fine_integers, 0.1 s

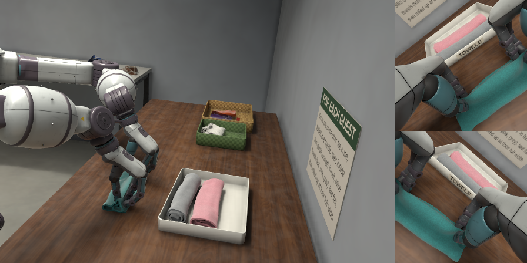R 796 -131 834, -14 -2 -99, 97 19 -14, 6, tips 22 39 154, 30 65 156, 5 66 155. L 785 43 834, -14 -1 -99, -99 6 14, 4, tips 21 -39 155, 30 -63 155, 6 -64 155. Base. Camera 1093 -1069 1402, -10 94 -33, 99 14 9
79580,-13107,83373,-19405,-23434,1521,583,2173,3918,15442,2984,6488,15557,545,6595,15496,78504,4311,83394,20810,-22017,-1323,434,2149,-3860,15459,2973,-6280,15480,577,-6389,15512,0,0,0

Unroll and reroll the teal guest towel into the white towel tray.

79467,-13140,83670,-19453,-23494,1369,0,2279,5859,14867,2924,5305,15066,594,6028,15231,78438,4365,83691,20890,-22097,-1241,0,2245,-5962,14855,2955,-5285,15080,620,-5853,15256,8,-11,1
